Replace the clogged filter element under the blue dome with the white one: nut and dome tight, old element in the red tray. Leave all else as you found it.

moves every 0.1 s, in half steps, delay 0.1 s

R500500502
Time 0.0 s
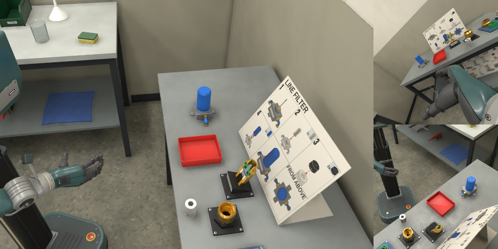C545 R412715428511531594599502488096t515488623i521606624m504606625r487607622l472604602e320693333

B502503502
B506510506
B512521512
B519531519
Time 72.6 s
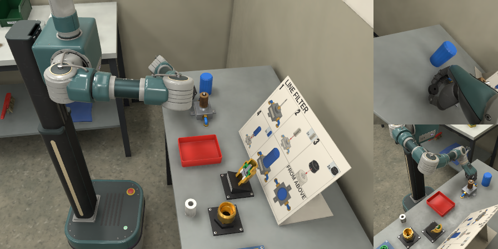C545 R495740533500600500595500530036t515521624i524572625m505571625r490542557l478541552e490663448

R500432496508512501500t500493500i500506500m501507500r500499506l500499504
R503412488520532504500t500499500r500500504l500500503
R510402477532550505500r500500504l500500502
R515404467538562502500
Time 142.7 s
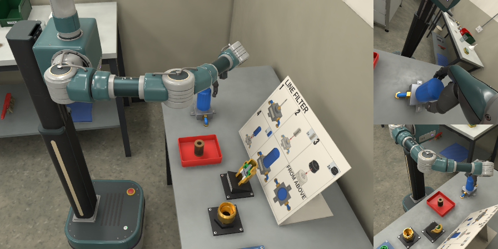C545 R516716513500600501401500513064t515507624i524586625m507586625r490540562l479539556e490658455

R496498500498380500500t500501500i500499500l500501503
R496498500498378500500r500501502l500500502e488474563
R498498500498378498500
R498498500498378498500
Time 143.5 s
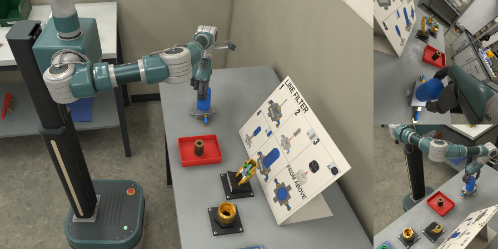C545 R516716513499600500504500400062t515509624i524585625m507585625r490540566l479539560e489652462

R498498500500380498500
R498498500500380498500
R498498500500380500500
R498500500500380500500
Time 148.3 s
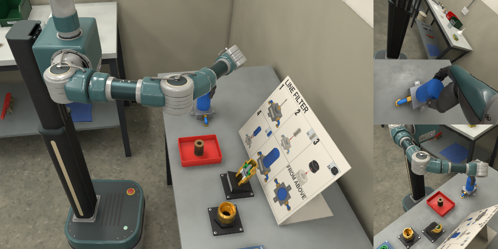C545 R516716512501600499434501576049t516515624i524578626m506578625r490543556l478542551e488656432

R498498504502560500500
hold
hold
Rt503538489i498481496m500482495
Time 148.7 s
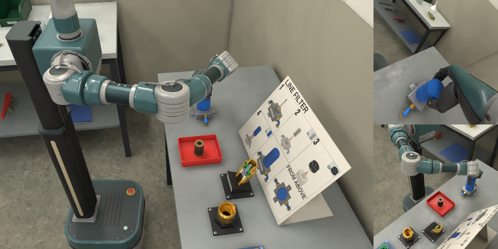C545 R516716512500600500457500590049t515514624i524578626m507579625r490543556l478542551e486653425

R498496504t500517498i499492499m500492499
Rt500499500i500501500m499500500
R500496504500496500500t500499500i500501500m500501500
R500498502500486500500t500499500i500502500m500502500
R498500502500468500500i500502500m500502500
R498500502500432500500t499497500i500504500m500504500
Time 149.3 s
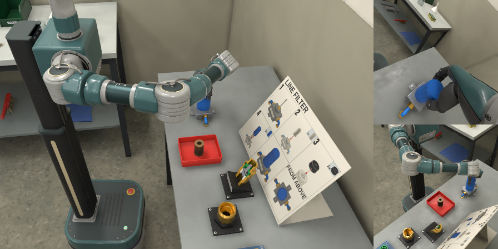C545 R516716513500600500451500587055t516511625i524580626m506580626r490543556l478542551e487654428

R498500502500400500500t499494499i500507500m500507500r500499502l500499501
R498500504500382500500t500496500i500504500m500504500r500498506l501498505
R496502502498378500500t500499500i500501500m500501500r500499504l500498504
R494500501498378500500t500502500r500497504l501499506
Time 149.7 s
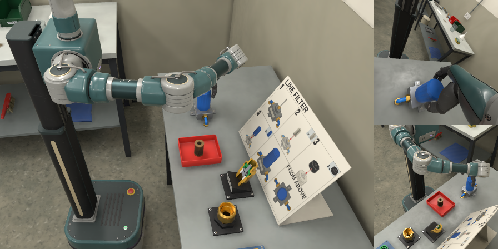C545 R516716513500600501403500524064t515506624i524586626m506586626r490541560l478540555e490658449

R496498500498378498500r500498504
R496498500498378498500l501500504
R498498500498378498500t500501500
R498498500496378500500r500501501
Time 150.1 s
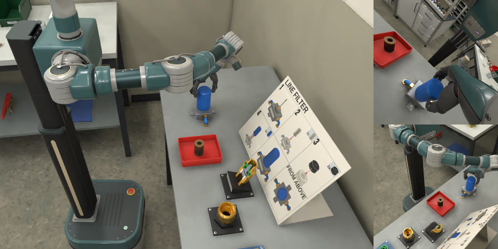C545 R516716513500600502413501451062t515508624i524585626m506585626r490539564l479539559e488655466

R498498500496378500500r500501501
R498500498498378498500r500501501e503486492
R498500498498380498500e507504469
R498500498500380500500e509506453
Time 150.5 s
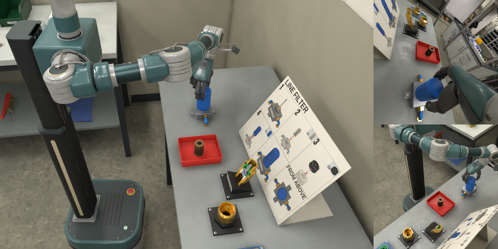C545 R516716513500600501482501402062t515508624i524585626m506585626r490540565l479540560e488652464

R498500500500380500500
R500498500500380498500e500444442
R498498500500380498500
R498498500500380500500
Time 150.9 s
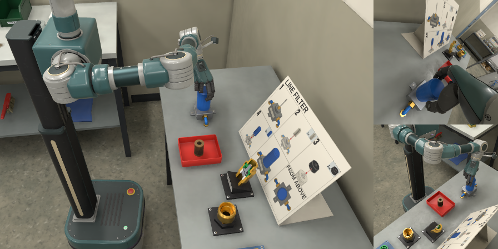C545 R516716513500600500572500430062t515509624i524585626m506585626r490540566l479540560e489644452

R498500500500382500500e493486407
R500500500500382500500
R498500500500380500500
R498500500500382500500
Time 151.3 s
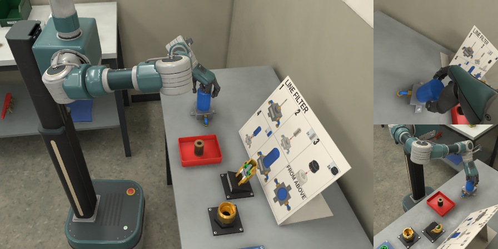C545 R516716513500600499600500509062t515509624i524585626m506585626r490540566l479540560e486641432

R498500500502386500500
R500500500502404500500
R502498500502422500500e484490462
R502500502502432502500
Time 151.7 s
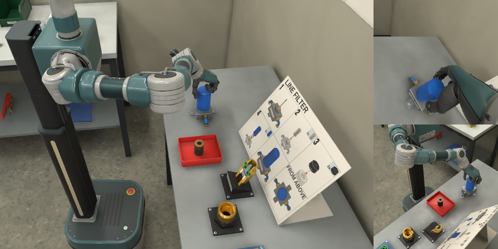C545 R515716512501600499574500567062t515509624i524585626m506585626r490540566l479540560e482640419

R502498504502444500500
R502498502502468500500
hold
hold
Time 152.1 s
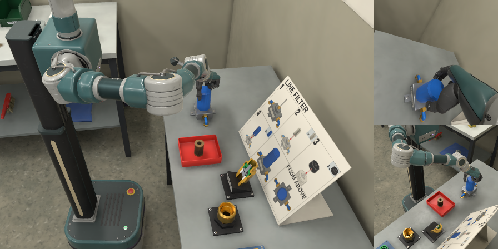C545 R516716512500600500548500588062t515509624i524585626m506585626r490540566l479540560e481640417

hold
Rt500505500i500496500m500495500
Rt500510500i500491500m500490500
Rt500512500i500489500m500488500
Rt500499500m500493500
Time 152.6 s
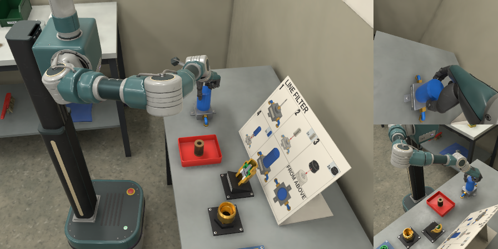C545 R516716512500600500549500587052t515513624i524580626m506579626r490540566l479540560e481640417

Rt501513499i499495499m500495498r500500499l500500499
Rt502530493i498488497m500488495r500500497l500500497
Rt504545486i498481496m499482493
Rm499481494r500500497l501500497
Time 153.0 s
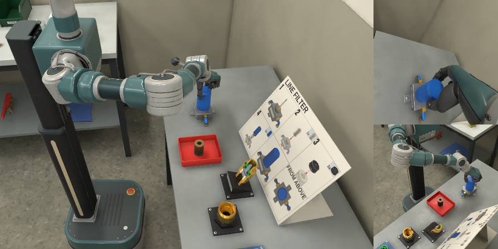C545 R516716512500600500549500587049t515515624i524579625m506578625r490540563l479540557e481640417

R498500504500510500500t504543486i498477495m500478493r500500497e502506502
R498500504500536500500i497477495l500500498e504526498
R496502504500558500500r500500497l500500498e508550499
R498500502500568500500e510550503
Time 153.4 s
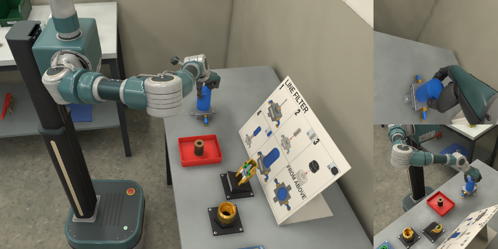C545 R516716512500600500562500579048t514515624i525578625m506578625r491540560l479540555e482645416

R498500502500582500500r499501497l500501498
R498502504498600500500
R498502504498612498500
R498500504498620498500t506543485r500501499l500501498
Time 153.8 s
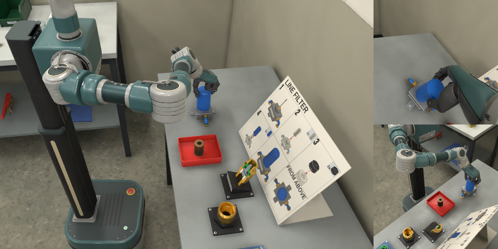C545 R516716512500600500598500517048t514515624i524578625m506578625r490541557l478541553e486649427

R498500504498624500500
R498500504498624500500
R496500504498624500500r500501499e507500611
R496500504498624500500e500494600
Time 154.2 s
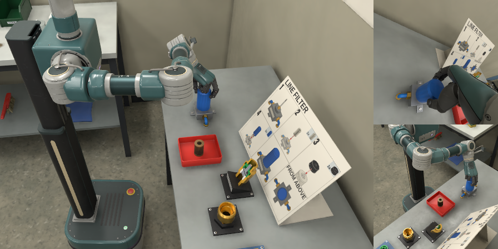C545 R516716512500600501576501435048t514515624i524579625m506578625r490542556l478542551e490651448

R496500504498624500500
R496500502500624500500e495524570
R496500502500624502500e492504563
R496500504500624502500e490492557
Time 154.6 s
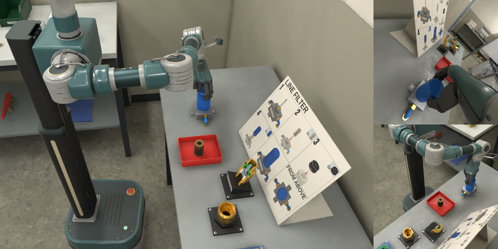C545 R516717512500600500498500400048t516515624i524579625m506578625r490542556l478542551e489653463

R498500504500624500500e492500539
R498500502500624500500
R498500502500624500500
R496500502502624500500
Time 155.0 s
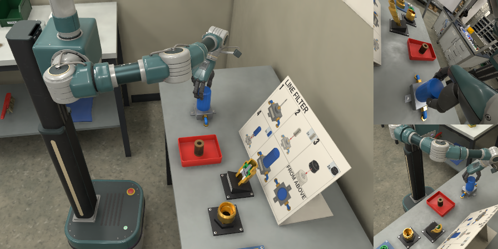C545 R516717513500600500421500439048t517515624i524579625m506578625r490542556l478542551e488655467

R496500500502622500500
R496500500500622500500e510510417
R496500500500624500500
R496500500500624500500
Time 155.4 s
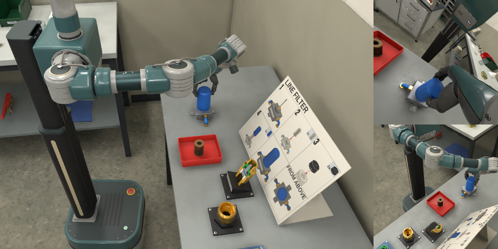C545 R516717513501600500403501523048t517515624i524579625m506578625r490542556l478542551e490658450

R496500500500624500500t502543486r500501500
R496500502500624500500
R496500502502596500500
R496500502502548498500
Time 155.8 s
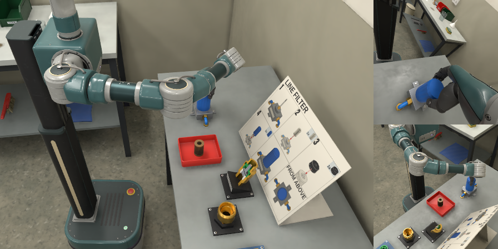C545 R516717512500600499446500584048t515515624i524578625m506578625r490543556l478542551e487656427

R496500504500514498500
hold
hold
hold
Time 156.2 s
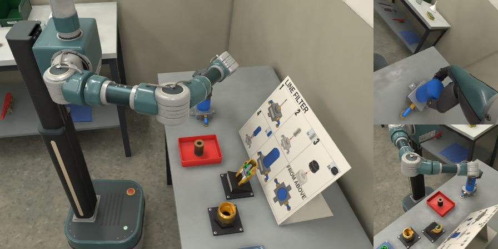C545 R516717512500600500457500590048t515515624i524578625m506578625r490543556l478542551e486655425

Rt502523495i499489498m500489497
R496498504t500499500i500499500m500499500
Ri500501500m500501500
R498498502500496498500t500499500i500502500m500502500
R498498500500484500500i500503500m500503500
R498500502500468500500t500499500i500503500m500503500
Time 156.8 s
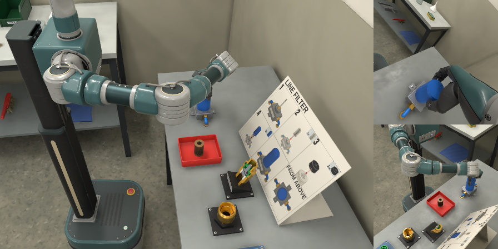C545 R516716513500600500455500589054t515511624i524580625m506580626r490543556l478542551e486655426

R498502504500432500500t500493500i500508500m500507500r500498503l500499503
R498502502500400498500t500494500i499505500r500497504
R498500504500382500500t500498500i499501500m500502500r500498506l501498506
R496500502498378500500t501502500
